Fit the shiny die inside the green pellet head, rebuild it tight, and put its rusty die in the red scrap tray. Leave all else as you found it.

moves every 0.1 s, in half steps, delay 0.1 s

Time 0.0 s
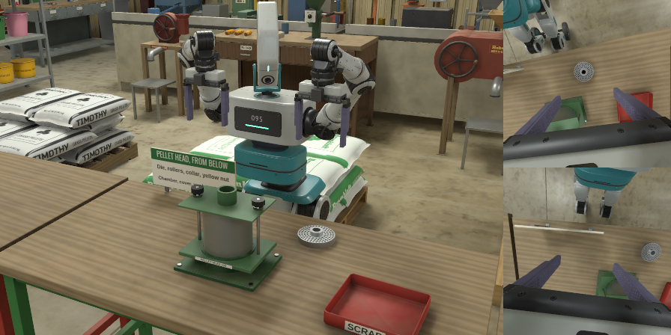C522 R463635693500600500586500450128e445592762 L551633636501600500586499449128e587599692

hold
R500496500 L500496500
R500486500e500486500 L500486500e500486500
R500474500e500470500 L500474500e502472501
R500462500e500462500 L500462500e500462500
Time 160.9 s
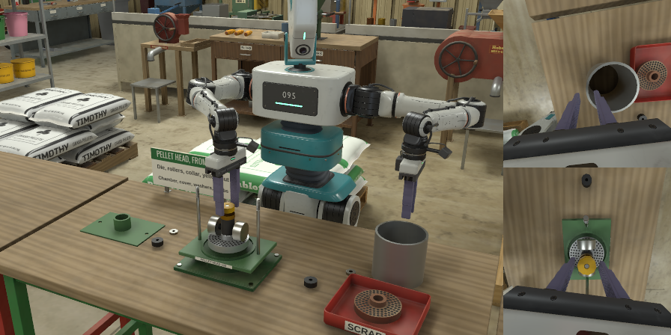C522 R483674607500600500451500413058e460607679 L611679607500600500455500411034e666619657

R500500500500390500500e501500498
R500500500500390500500
R500498500500388500500
R500500500502388501500
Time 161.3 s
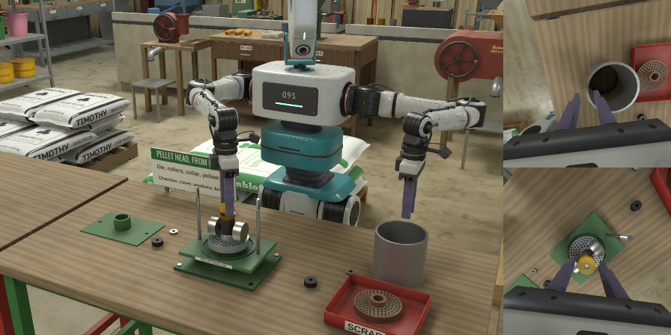C522 R483674607500600500532499405058e460608679 L611679607500600500455500411034e666619657

R500500500500390500500e503498497
R500500500500390500500
R498500499499390502500
R502502501500390500500
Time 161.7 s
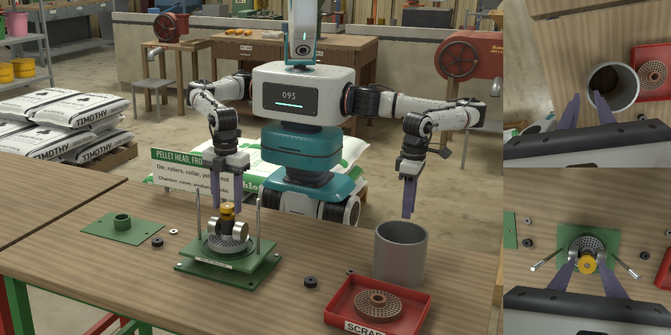C522 R482674607500600500592500462058e460608679 L611679607500600500455500411034e666619657

R502500501500388500500
R500498500500388500500e499496502
R500500500499390502500
R498500499499390502500
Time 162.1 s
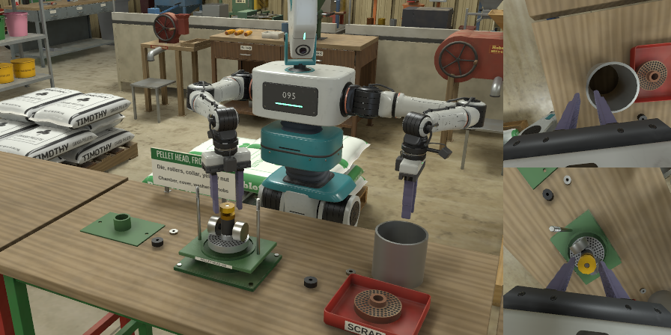C522 R483674607500600500590500544058e460609679 L611679607500600500455500411034e666619657

R500500500500390500500
R500500500500390500500e501498498
R500500500500390500500
R500500500500390500500
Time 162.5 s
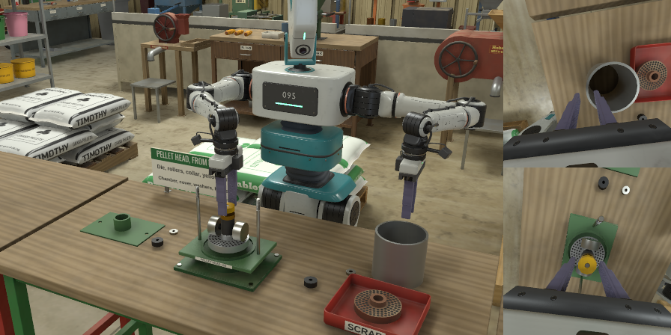C522 R482674607500600500527500596058e459610679 L611679607500600500455500411034e666619657

R500500500500390500500
R500500500500388500500e500500500
R500500500499388502500
R500498500499390502500
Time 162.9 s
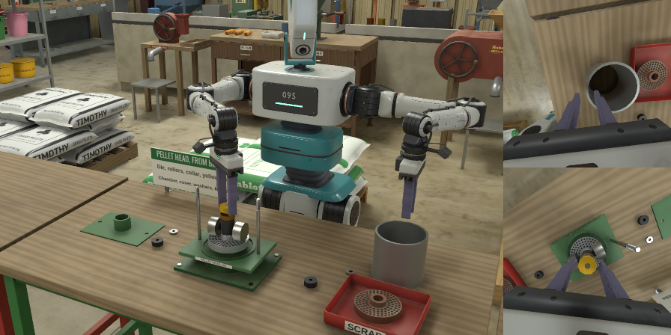C522 R483674607500600500446500584058e459611679 L611679607500600500455500411034e666619657

R500500500500390500500e501500498
R500500500500414500500
R500500500500460500500
R500500500
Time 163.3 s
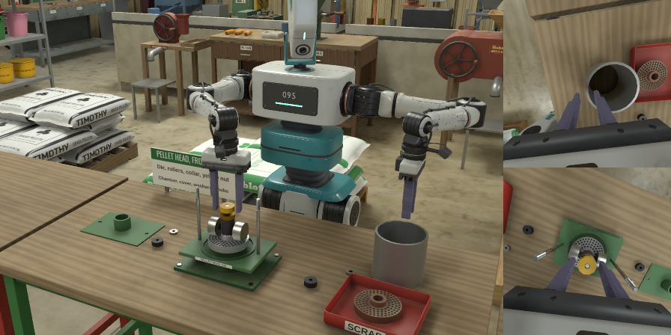C522 R483674607500600500403500522058e459611679 L611679607500600500455500411034e666619657

hold
R500500500500500500500
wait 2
R500500500500500500460
R500500500500500500460
R500500500500500500460
hold
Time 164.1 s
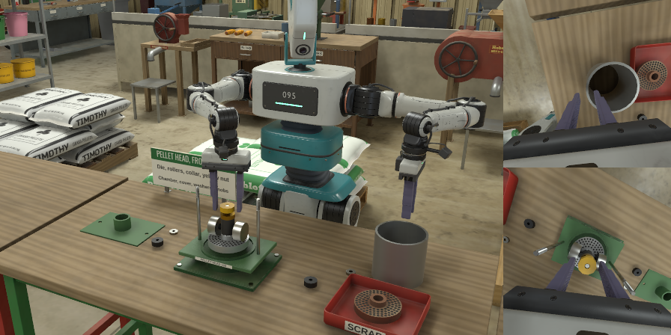C522 R483674607500600500402500518058e459611679 L611679607500600500455500411034e666619657

hold
R500500500500500500460
hold
hold
R500500500500526500500
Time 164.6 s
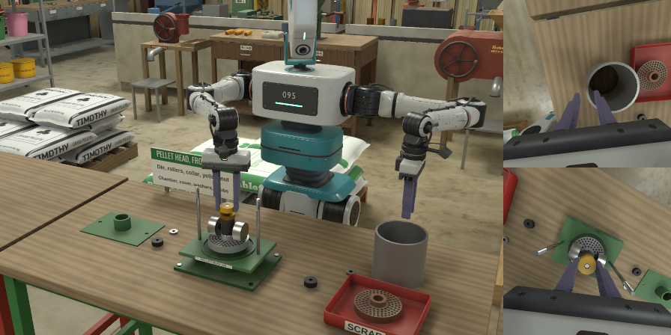C522 R482674607500600500402500518040e459611679 L611679607500600500455500411034e666619657

R500500500500570500500
R500500500500600500500e502498499
R500500500500610500500
R502500499500612500500e501494502
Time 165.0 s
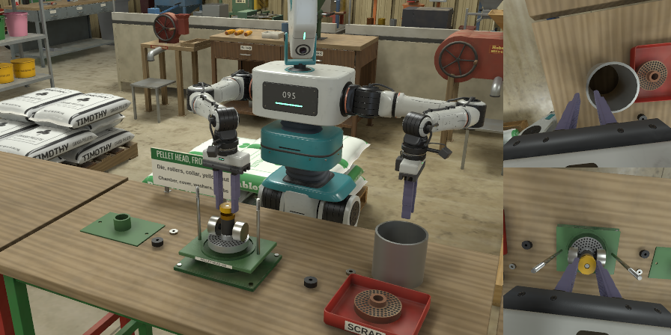C522 R482674607500600500420500559040e460611679 L611679607500600500455500411034e666619657

R502500499498612499500 Le498506501
R502500499498610499500
R502500499498610499500
R501500498498610499500e498494501
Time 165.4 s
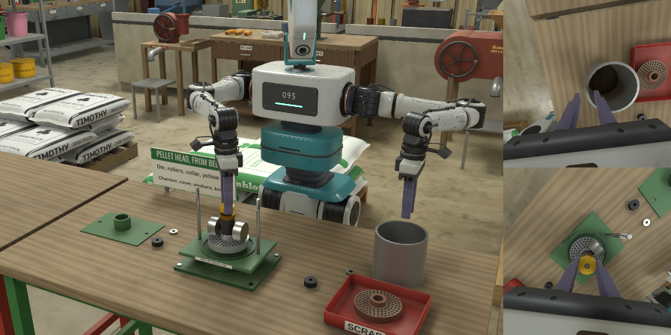C522 R482674608500600500492500600040e460610679 L611679607500600500455500411034e666620657

R501500498498612499500
R501500498498612499500
R501500498498610499500
R501500498498610499500e498492499
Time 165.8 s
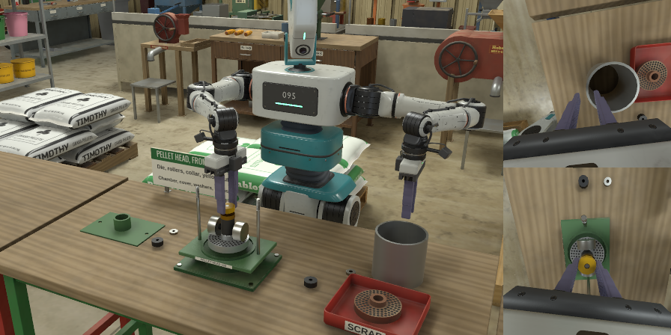C522 R482674608500600500561500579040e460610679 L611679607500600500455500411034e666619657

R501500498498612501500
R501500498499612502500
R501500498499612502500
R501500498499610502500e502494501
